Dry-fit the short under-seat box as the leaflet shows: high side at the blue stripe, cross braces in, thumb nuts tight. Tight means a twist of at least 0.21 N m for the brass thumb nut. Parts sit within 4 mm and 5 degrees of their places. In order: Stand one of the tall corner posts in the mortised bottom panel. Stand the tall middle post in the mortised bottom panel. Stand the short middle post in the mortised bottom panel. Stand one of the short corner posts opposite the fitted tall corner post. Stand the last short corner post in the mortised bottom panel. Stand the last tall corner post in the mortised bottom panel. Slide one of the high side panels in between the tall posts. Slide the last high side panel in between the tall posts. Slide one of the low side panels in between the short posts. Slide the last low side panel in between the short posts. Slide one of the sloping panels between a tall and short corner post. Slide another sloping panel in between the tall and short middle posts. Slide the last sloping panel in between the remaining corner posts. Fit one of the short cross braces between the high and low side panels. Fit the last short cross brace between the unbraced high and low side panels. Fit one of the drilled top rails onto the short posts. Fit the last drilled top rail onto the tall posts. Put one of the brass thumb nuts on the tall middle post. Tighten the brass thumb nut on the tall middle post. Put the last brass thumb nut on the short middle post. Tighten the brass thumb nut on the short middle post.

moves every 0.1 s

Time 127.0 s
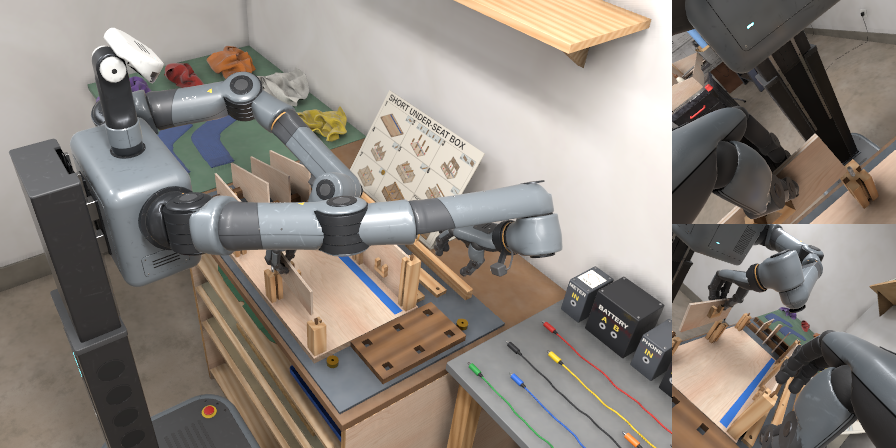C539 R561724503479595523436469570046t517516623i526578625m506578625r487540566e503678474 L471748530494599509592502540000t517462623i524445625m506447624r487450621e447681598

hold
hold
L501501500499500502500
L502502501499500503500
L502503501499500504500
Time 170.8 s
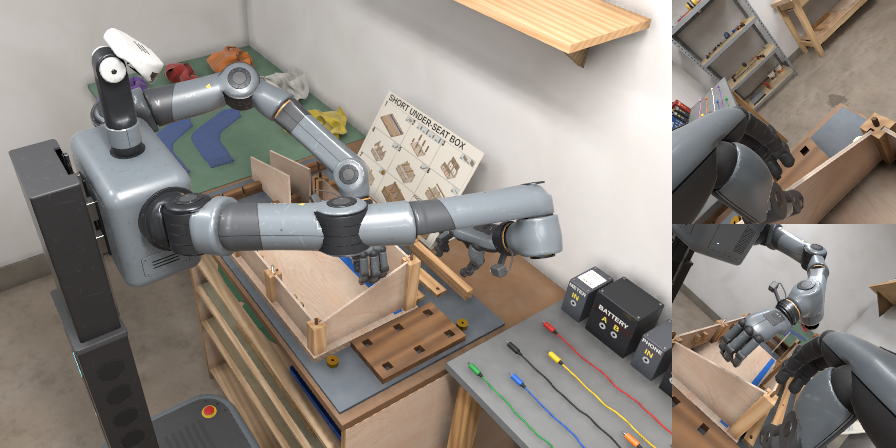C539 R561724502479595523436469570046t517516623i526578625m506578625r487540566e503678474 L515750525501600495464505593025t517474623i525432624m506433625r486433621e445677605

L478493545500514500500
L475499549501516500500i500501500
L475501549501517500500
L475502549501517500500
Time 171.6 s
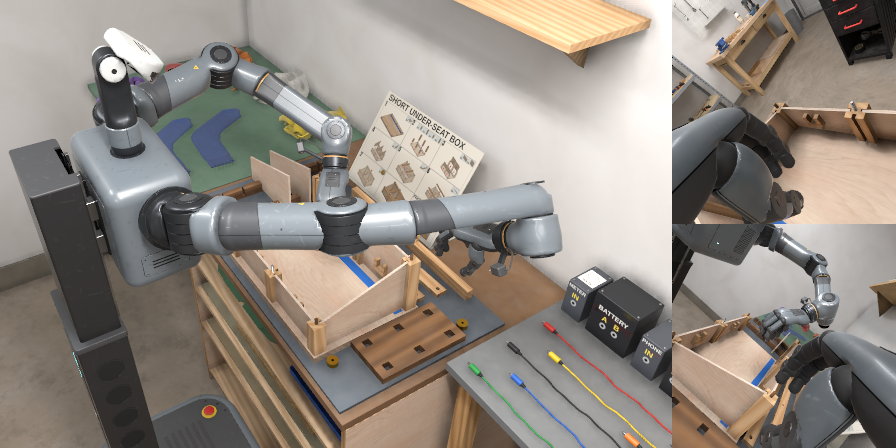C539 R561724503479595523436469570046t517516623i526578625m506578625r487540566e503678474 L495749567501600496512504599024t517474623i525433624m506433625r486433621e428678634

L475502550501517500500e481497517
L475502550501517500500
L474502550501517500500
L474502550501517501500
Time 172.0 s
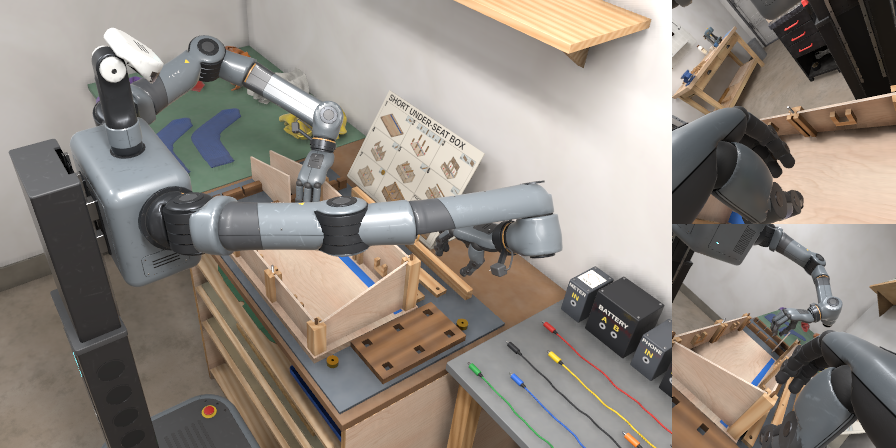C539 R561724503479595523436469570046t517516623i526578625m506578625r487540566e503678474 L484749588502600496536503593024t517474623i525433624m506433625r486433621e419677641

L475502550501517501500
L475502550501517500500
L475502550501517500500
L475502550501517500500
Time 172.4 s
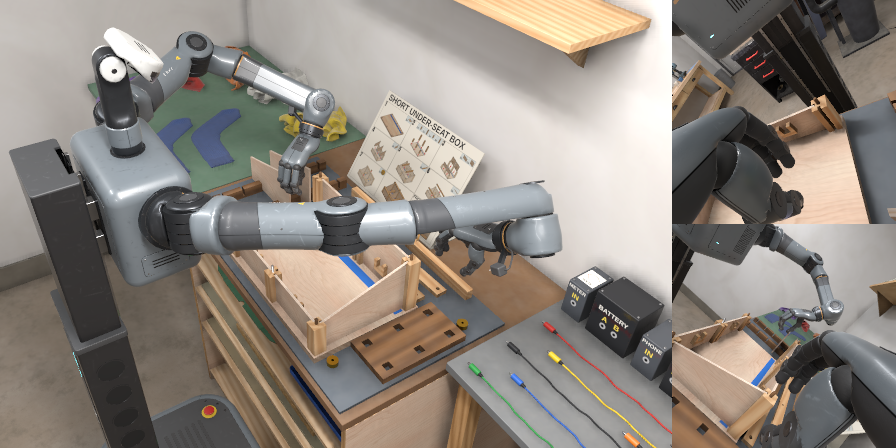C539 R561724503479595523436469570046t517516623i526578625m506578625r487540566e503678474 L473749609502600497558502582024t517474623i525433624m506433625r486433621e410677647

L475502550501517501500e484494506
L475502550501517501500
L475502550502517500500
L475502550502517500500
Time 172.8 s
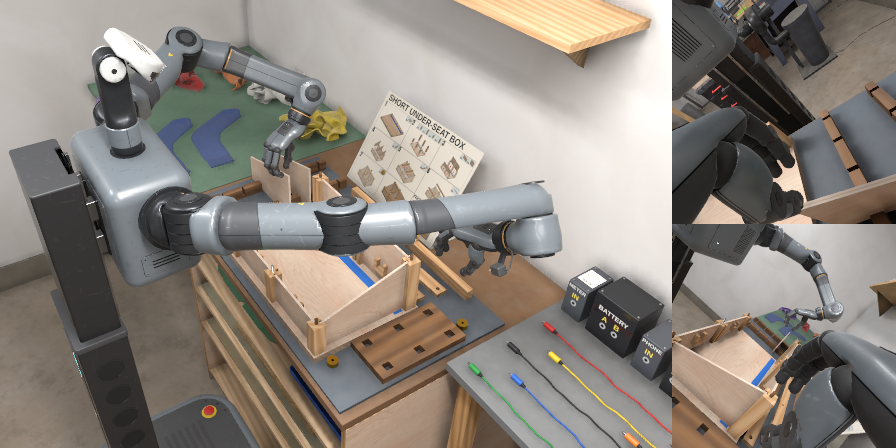C539 R561724503479595523436469570046t517516623i526578625m506578625r487540566e503678474 L463750631502600498576500564024t517474623i525433624m506433625r486433621e403675650

L475503548501517500500
L477507545501515501500
L481512538501513501500
L488518524501509501500
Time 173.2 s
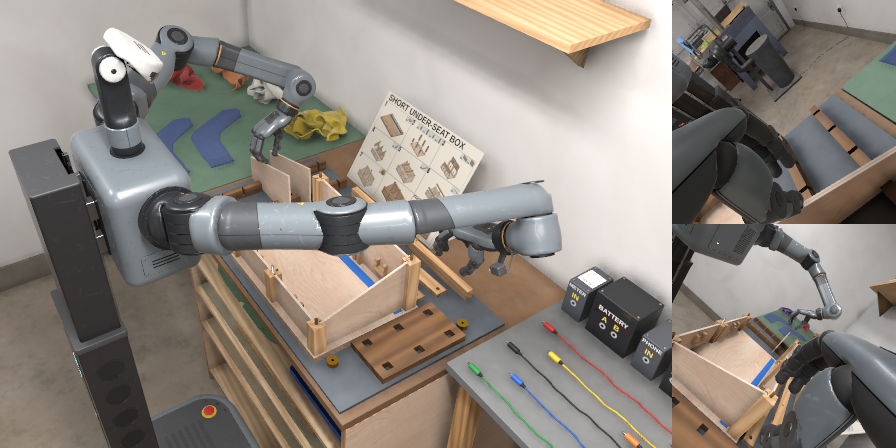C539 R561724503479595523436469570046t517516623i526578625m506578625r487540566e503678474 L453753649501600498589500546024t517474623i525433624m506433625r486433621e397675652

L494522511
L498518503501501500500
L500512501e504502499
hold
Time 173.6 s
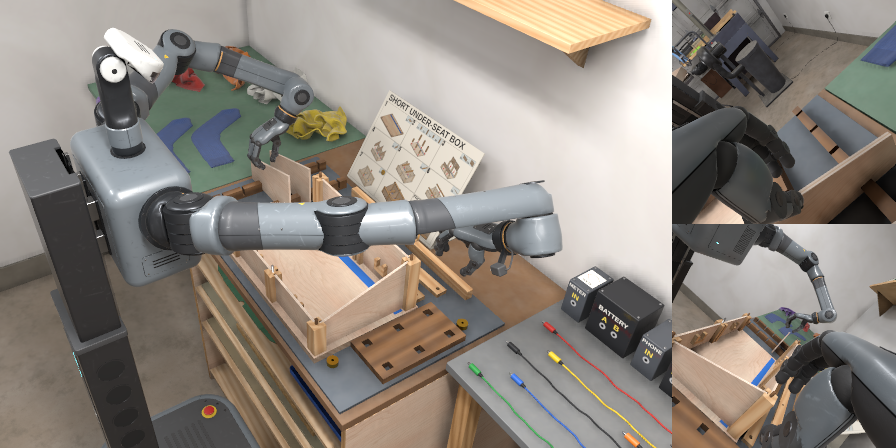C539 R561724503479595523436469570046t517516623i526578625m506578625r487540566e503678474 L452760652501600499590500543024t517474623i525433624m506433625r486433621e398678652

L500501500
hold
hold
L500503500
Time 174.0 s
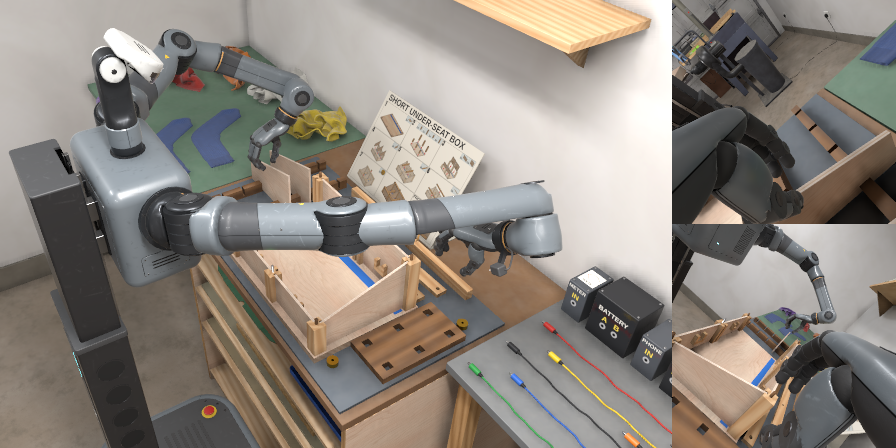C539 R561724503479595523436469570046t517516623i526578625m506578625r487540566e503678474 L452761652501600499590500543024t517474623i525433624m506433625r486433621e399678652

L502506500500501500500
L503510500501502501500
L504514501
L503517501
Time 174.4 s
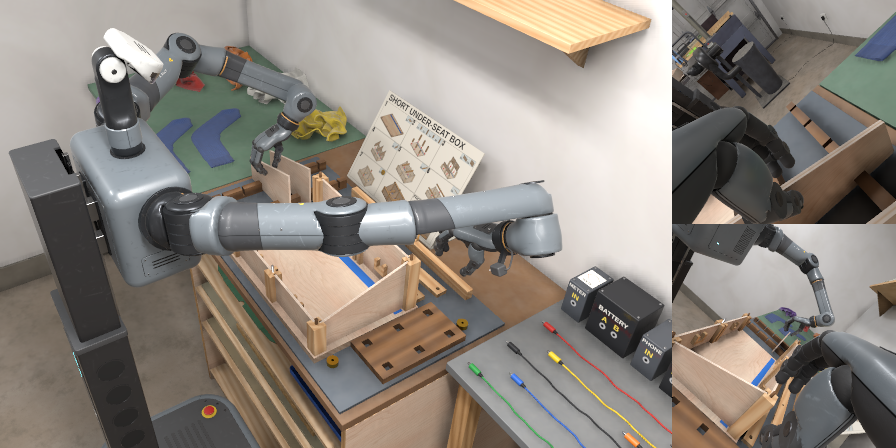C539 R561724503479595523436469570046t517516623i526578625m506578625r487540566e503678474 L453766653500600500591500541024t517474623i525433624m506433625r486433621e401680651

L501517500
L500512500
L499507500
hold
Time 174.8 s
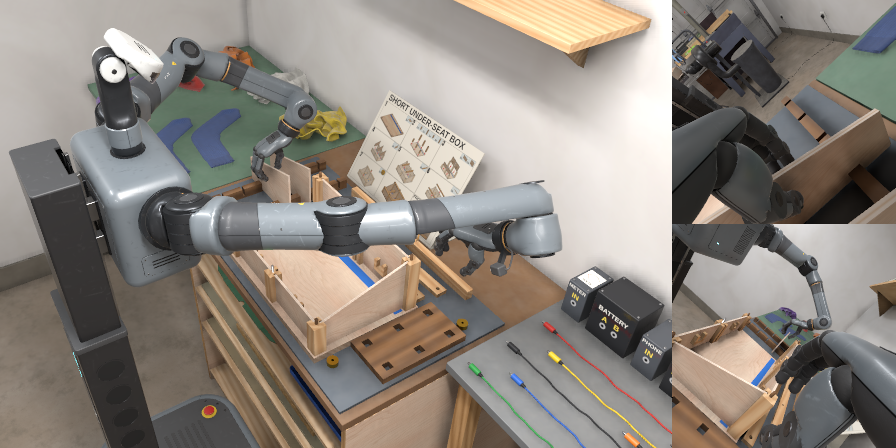C539 R561724503479595523436469570046t517516623i526578625m506578625r487540566e503678474 L453770653500600500591500541024t517474623i525433624m506433625r486433621e403683651

L500501500
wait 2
Lt500498500i500501500m500503499r500502500
Lt500495500i500503500m500505499r500504500
Lm500505500
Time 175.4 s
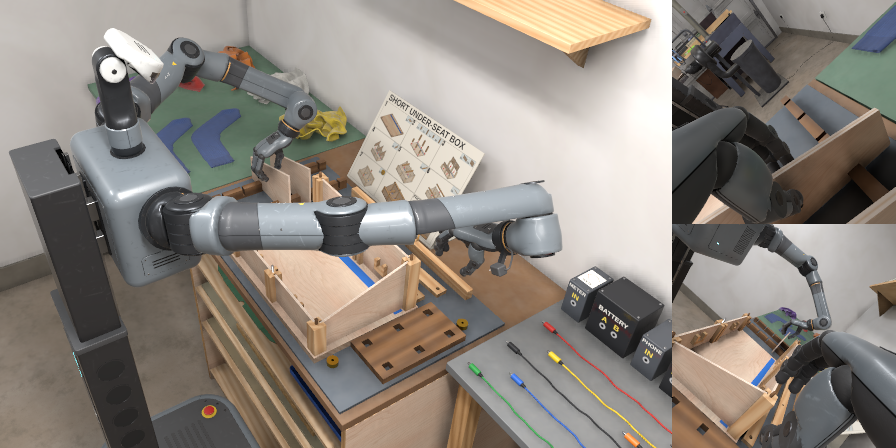C539 R561724503479595523436469570046t517516623i526578625m506578625r487540566e503678474 L453770653500600500591500541021t517472623i525434624m506435624r486435621e403683651

Lt500496500i500503500m500504500r500504500
Lt500496500i500503500m500504500r500504500
Lt500496500i500503500m500505500r500504500
Lt500496500i500503500r500504500
